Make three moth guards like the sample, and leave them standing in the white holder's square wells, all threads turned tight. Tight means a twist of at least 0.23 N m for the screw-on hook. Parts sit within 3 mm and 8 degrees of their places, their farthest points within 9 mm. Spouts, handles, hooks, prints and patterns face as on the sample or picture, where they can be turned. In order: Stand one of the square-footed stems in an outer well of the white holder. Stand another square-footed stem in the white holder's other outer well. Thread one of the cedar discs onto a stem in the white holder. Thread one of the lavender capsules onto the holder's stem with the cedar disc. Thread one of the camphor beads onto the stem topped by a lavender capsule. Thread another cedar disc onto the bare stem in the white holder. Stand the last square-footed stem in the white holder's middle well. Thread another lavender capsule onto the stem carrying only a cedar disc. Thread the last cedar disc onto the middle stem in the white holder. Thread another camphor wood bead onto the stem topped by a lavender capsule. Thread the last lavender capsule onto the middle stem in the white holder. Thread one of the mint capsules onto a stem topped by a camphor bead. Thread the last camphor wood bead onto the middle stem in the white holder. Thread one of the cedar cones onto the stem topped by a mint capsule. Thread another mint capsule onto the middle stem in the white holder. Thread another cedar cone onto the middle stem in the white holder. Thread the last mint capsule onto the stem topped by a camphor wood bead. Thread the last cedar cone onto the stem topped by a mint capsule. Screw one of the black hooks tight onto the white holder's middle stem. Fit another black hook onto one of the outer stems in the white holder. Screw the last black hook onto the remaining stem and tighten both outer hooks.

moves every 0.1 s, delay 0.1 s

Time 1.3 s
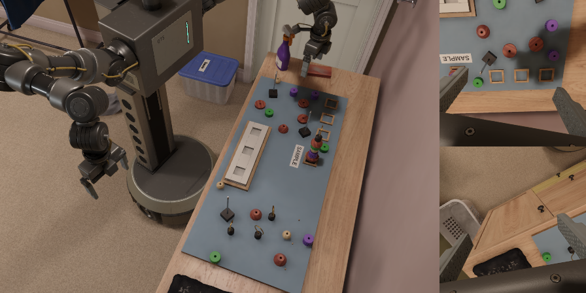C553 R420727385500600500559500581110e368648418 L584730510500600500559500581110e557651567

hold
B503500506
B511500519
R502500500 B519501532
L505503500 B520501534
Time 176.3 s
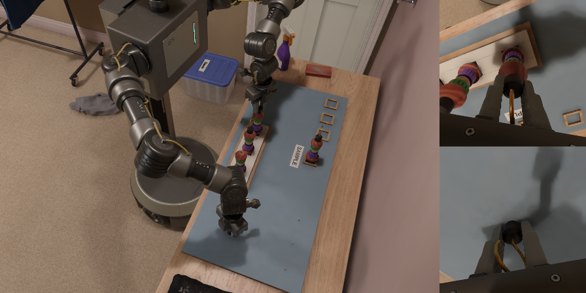C553 R509799378500600500561500421023e456701390 L536761484500600500582500557023e557670538

R501488508
R503479519500503500500
R504471530500508500500
R505467538500517500500
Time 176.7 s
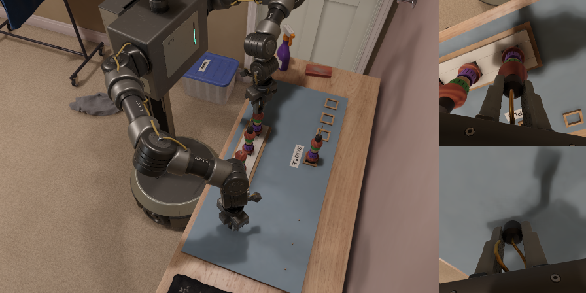C553 R510792385500600500557500418023e454696390 L536761484500600500582500557023e557670538

R505466540500526500500
R505465541500533501500e503478505
R505465542501537501500e508472509
R506465542501539500500e510468512
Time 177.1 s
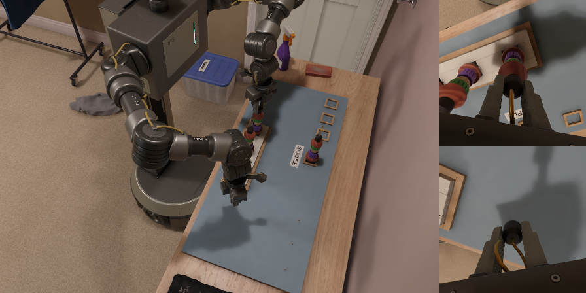C553 R511779400500600500523500403023e454690391 L536761484500600500582500557023e557670538

R506465543500540500500e510471513
R505466543500540500500e512470516
R505468544500539501500e513471517
R506471543501534500500e514470520
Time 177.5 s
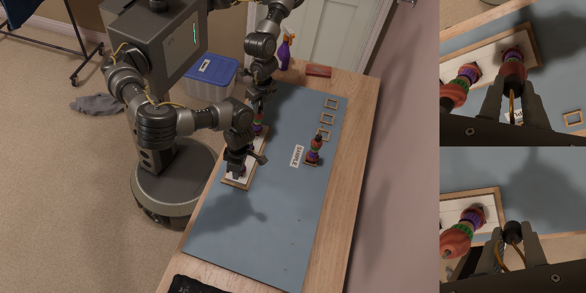C553 R514763420501600500460500408023e460674398 L536761484500600500582500557023e557670538

R506475542501529500500e514475520
R504482535500521500500
R503489528500514500500
R502496517
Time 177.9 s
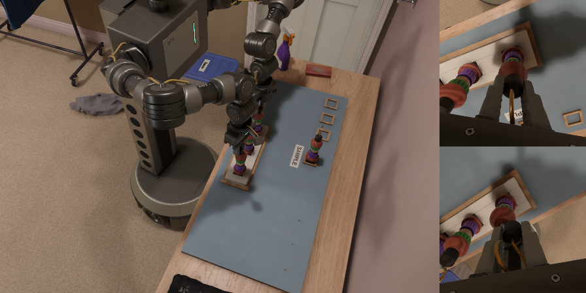C553 R516755435501600500433500426023e465667405 L536761484500600500582500557023e557670538

R501500509501502501500
R500502504
hold
hold
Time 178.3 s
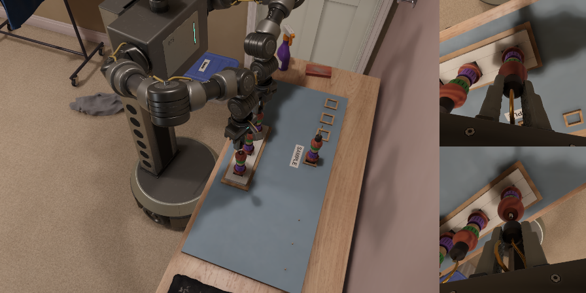C553 R516755438500600501432500427023e467667406 L536761484500600500582500557023e557670538

R500499500
R501500500
R502502498
R504505496
R504506496
R503507498
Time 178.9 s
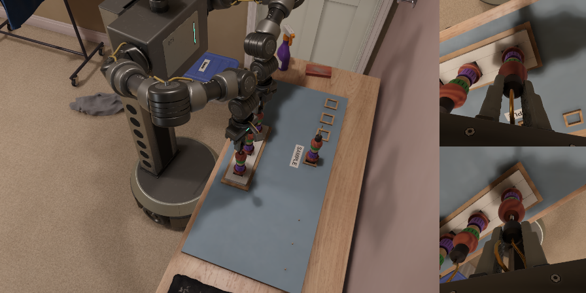C553 R517756437500600501432500427023e467667406 L536761484500600500582500557023e557670538

R501507500
R500506500
R500505500
R500505500
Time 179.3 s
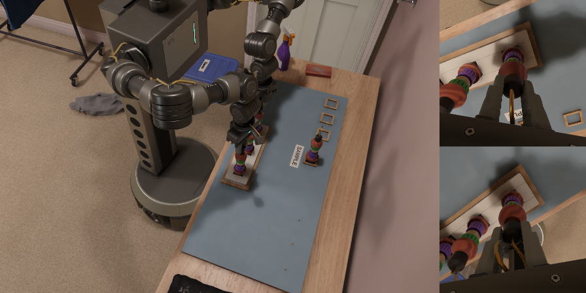C553 R518759437500600501432500427023e468670406 L536761484500600500582500557023e557670538

R500505501
R500505501
hold
R500501500
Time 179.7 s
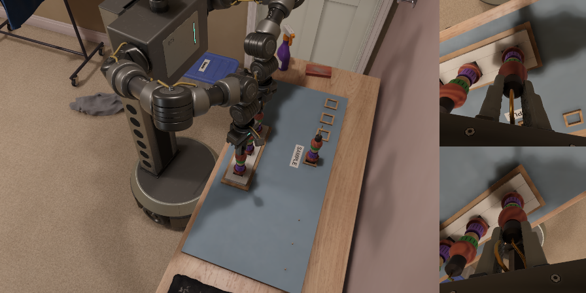C553 R518761437500600501432500427023e469671406 L536761484500600500582500557023e557670538

hold
hold
R500501500500512500500 L500500500500512500500
R500501500500523500500 L500500500500525500500e496493500
R500501500500528500500 L500500500500540500500
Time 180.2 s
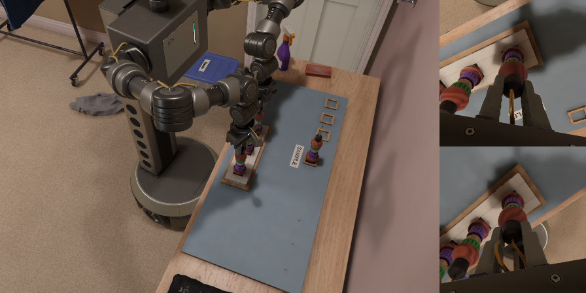C553 R518761437500600501421500439023e469672405 L536761484500600500591500542023e556669538

R500501500500527500500 L500500500500550500500
R500501500500527500500e501501500 L500500500500556500500e493489499
R501501500500528500500e501494503 L500500500500557500500
R500501500500528500500e500491504 L500500501500558500500
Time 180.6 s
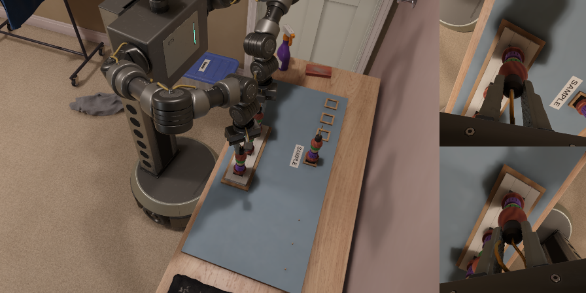C553 R518761437500600500404500473023e469671405 L536761484500600500595500467023e554664538

R500501500500528500500 L500500501500558500500
R500501500499527500500 L500500500500557500500
R501501500500527500500 L500500500500558500500e490489498
R501501500500527500500 L500500500500558500500
